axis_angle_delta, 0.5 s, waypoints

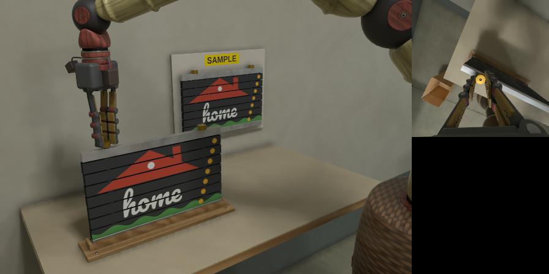R 730 302 293, 0 1 -100, 19 -98 0, 23. Base. Camera 21 820 538, 59 -76 -29, -80 -61 -2

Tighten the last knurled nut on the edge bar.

position: 0.0 0.0 0.0; rotation: 0.00 0.00 -1.00 23.4; gripper: 0.0
base: 0.0 0.0 0.0
